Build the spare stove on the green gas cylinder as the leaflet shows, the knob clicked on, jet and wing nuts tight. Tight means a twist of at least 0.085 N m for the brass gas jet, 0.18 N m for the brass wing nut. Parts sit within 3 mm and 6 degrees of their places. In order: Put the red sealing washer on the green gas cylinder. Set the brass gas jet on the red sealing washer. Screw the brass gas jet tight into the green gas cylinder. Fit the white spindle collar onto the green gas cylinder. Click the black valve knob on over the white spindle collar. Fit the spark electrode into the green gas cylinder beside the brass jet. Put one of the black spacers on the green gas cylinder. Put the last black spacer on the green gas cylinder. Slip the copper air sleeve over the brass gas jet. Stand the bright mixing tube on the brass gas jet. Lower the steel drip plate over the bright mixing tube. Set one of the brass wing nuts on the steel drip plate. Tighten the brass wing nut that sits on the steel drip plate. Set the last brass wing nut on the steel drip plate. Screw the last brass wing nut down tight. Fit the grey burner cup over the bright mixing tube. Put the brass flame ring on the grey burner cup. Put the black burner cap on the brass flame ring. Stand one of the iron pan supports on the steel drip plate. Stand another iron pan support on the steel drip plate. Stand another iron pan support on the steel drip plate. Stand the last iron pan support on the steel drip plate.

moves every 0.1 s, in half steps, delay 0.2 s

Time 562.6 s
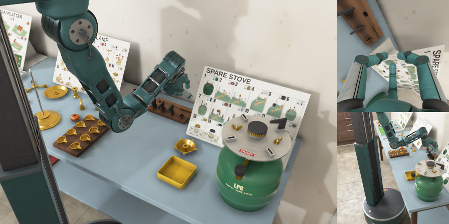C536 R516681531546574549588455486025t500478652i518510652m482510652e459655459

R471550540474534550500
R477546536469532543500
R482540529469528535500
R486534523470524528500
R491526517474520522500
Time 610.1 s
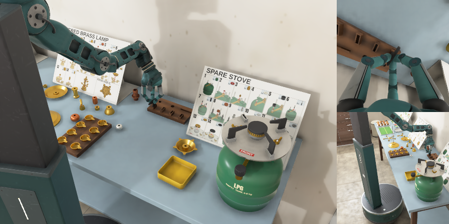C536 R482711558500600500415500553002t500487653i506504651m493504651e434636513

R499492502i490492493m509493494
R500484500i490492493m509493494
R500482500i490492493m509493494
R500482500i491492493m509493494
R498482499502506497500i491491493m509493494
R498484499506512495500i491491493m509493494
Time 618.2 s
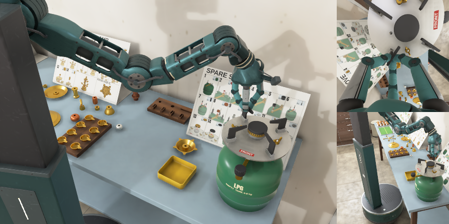C536 R560647459510599495404508473002t500487653i506504652m493504651e477618460

R508502503t501514493i493490494m504490495
R508502503t501514493i493490494m505490495
R504500505503500500500t500513494i488493492m512493493
R498500506504502501500
R496502502506502502500
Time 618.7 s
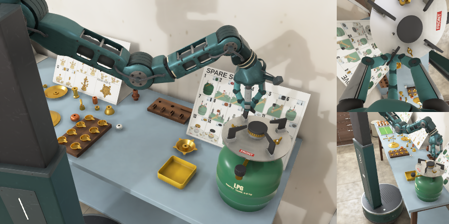C536 R562647460509599495404507473002t500487653i506504652m493504651e479616460

R494504498507500500500
R493508495507500500500
R497510493506500502500
R499512494
R501510496
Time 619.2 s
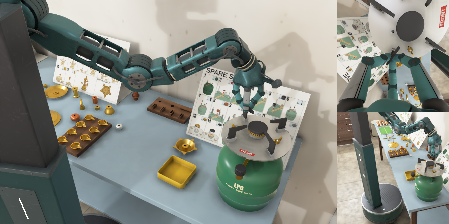C536 R561648460508600501404508474001t500487653i506504652m494504651e478617459

R500508497
hold
hold
hold
Rt500510495i491495494m509495495
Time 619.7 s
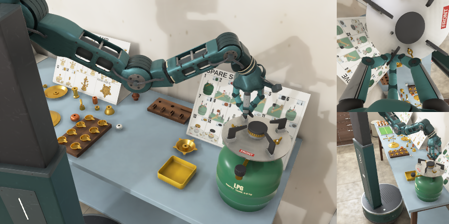C536 R561650459508600502404508474001t500487653i506504652m494504651e478617458

Rt500503498i497498498m503498498
Rt500499500i501500500m499500500
Rt500499500m499501500
Rt500499500i502501500m498501500
Rt500498500i502501500m498501500
Rt500495499i507504500m495503500
Rt500490499i512507500m489506501
Rt500492499i511507500m489507501
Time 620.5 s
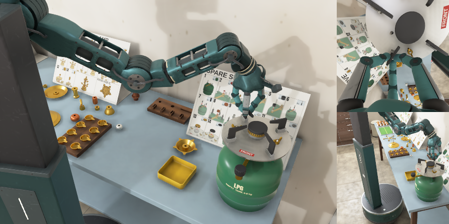C536 R561650459508600502404508474007t500484654i509505652m491505651e478617458

Ri508505501
Rt500499500
hold
R500496500
R500488500
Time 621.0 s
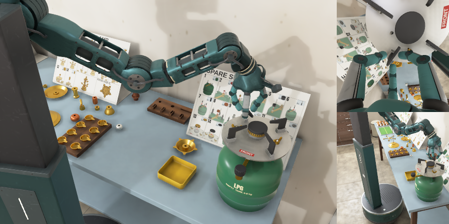C536 R561650459508600502404508474031t500475653i521512652m480512652e478617458

R500478500
R496470499
R491466499500500503500
R482454494
R473442490499500504500
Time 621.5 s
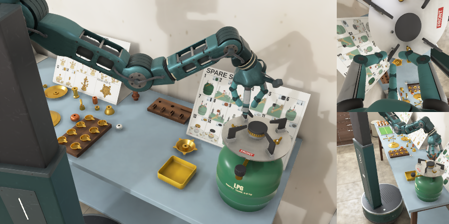C536 R560645459508600502404508474032t500475653i521512653m479512652e478616458

R460434486498500506500
R453430486499498509500
R455436487499498509500
R460444486498500506500
R467458488
